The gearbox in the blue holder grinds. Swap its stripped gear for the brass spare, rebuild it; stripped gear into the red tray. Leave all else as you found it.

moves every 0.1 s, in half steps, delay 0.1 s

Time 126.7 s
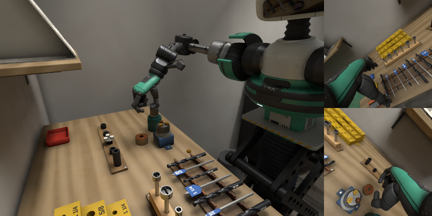C521 R481563408499600499416499446015t517524606i517565607m506543574r490540565l479539559e523511505 L558534294499600501590500544096t515512623i521394624m504394625r487393622l472396602e663507294

R552510504500516500500t500504500i500499500
R532522504500510500500t500500499i500498500r500500499
R514524501t500502499i501496498m500500498r500500498l500501498
R504514502502502498500t500499500i500499500m500501500r500500499l500501500
Rt500502500i500498499m500500499l500500499
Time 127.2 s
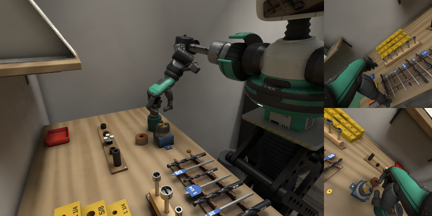C521 R492566409500600500411499455010t517528606i518563607m506543574r490540566l479539559e524512505 L558534294499600501590500544096t515512623i521394624m504394625r487393622l472396602e663507294

Rt500501501i499502501m500500501r500500501l500500501
hold
R500502500l500500501
R500514500e500496500
R500528500
R500536500
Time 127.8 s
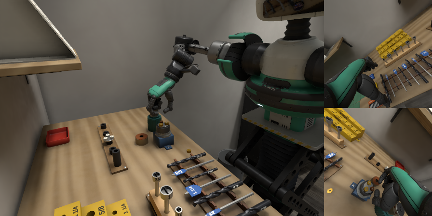C521 R492568409500600500410500456009t517530606i518564608m506543574r490540566l479539560e524512505 L558534294499600501590500544096t515512623i521394624m504394625r487393622l472396602e663507294

R500540500
R500532500
R500524500
hold
R500504500
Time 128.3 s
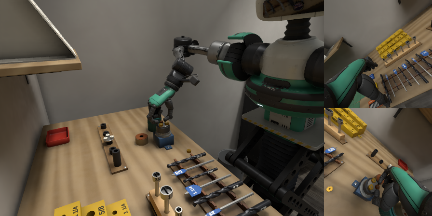C521 R492576409500600500410500455009t517530606i518564608m506543574r490540566l479539560e522514504 L558534294499600501590500544096t515512623i521394624m504394625r487393622l472396602e663507294

hold
Rt500505500i500495500
hold
hold
Rt500497500i500496501
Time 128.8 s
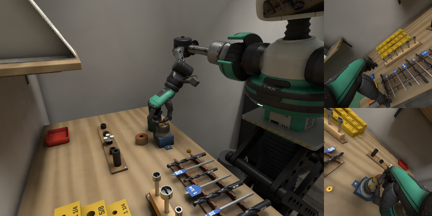C521 R492577409500600500410500456004t517533606i518561607m506543574r490540566l479539560e522514504 L558534294499600501590500544096t515512623i521394624m504394625r487393622l472396602e663507294

Ri500496501
Rt501500499i500499499m500500499
Rt501503499i500499499m500500497r500500497l500500497
hold
Rt500503499i500498499m500500497r500500497
